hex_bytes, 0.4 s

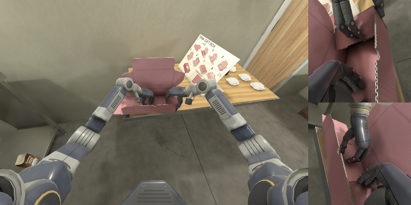R 113 528 465, -10 99 8, -81 -13 58, 65, tips 24 7 124, 21 85 126, 5 89 124, -11 90 121, -28 90 109. L -40 576 496, 0 100 2, -86 1 -51, 23, tips 13 -29 124, 21 -68 126, 4 -67 126, -12 -68 122, -28 -70 109. Base. Head 0 49. Camera 1366, 0 75 66, 100 0 0

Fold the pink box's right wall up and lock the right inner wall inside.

79986787F8F58027FFB048249927C78007227F18037B47FF8007BC8078037B67FF8088077F8800800800B6981B8178097FC811804800800800800800800800800800800800800800800
